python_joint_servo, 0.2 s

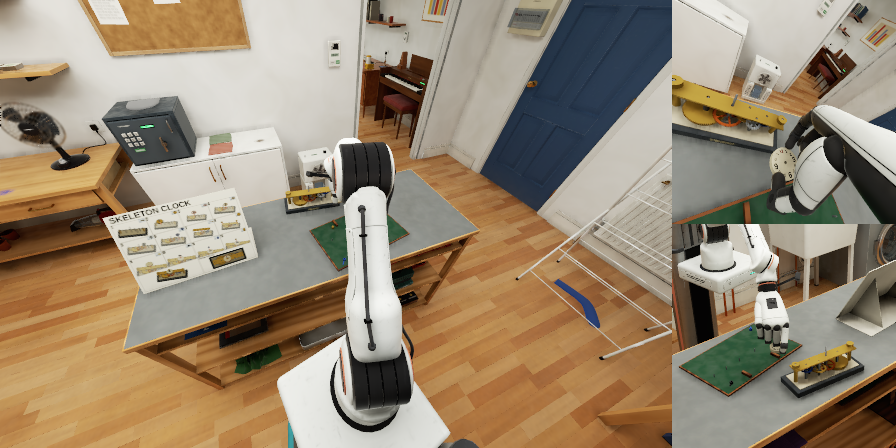R joints 25 37 88 -29 24 26, 724 -322 103, 0 1 -100, 78 -62 0, 31, tips 24 31 158, 23 102 158, 9 64 89, -14 61 79, -31 60 72. Torso joints 535. Camera 11 113 783, 60 -36 -72, -52 -86 0
arm.servo_j([0.439, 0.638, 1.535, -0.501, 0.422, 0.456])
arm.gripper.move(0.031)
arm.move_thumb(0.024, 0.031, 0.158)
arm.move_index(0.023, 0.102, 0.158)
arm.move_middle(0.009, 0.064, 0.089)
arm.move_ring(-0.014, 0.061, 0.079)
arm.move_little(-0.031, 0.060, 0.072)
torso.move(0.535)

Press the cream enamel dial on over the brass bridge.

arm.servo_j([0.345, 0.707, 1.393, -0.742, 0.604, 0.750])
arm.gripper.move(0.016)
arm.move_thumb(0.025, 0.043, 0.154)
arm.move_index(0.025, 0.091, 0.155)
arm.move_ring(-0.015, 0.061, 0.079)
